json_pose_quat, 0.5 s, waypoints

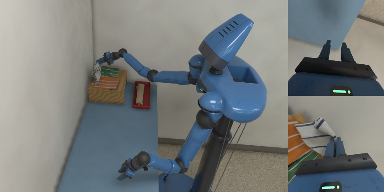R 808 -586 1185, 89 0 -45, 45 0 89, 10. L 525 353 985, 53 -12 -84, 0 99 -14, 35. Base. Camera 472 1289 2245, -3 -81 -59, -100 -3 9
{"right": {"position": [0.808, -0.586, 1.185], "rotation": [0.369, 0.603, 0.602, 0.370], "gripper": 0.010}, "left": {"position": [0.525, 0.353, 0.985], "rotation": [0.277, -0.018, 0.959, -0.066], "gripper": 0.035}, "base": [0.000, 0.000, 0.000]}

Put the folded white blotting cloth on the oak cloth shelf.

{"right": {"position": [0.700, -0.586, 1.066], "rotation": [0.287, 0.645, 0.647, 0.287], "gripper": 0.007}}
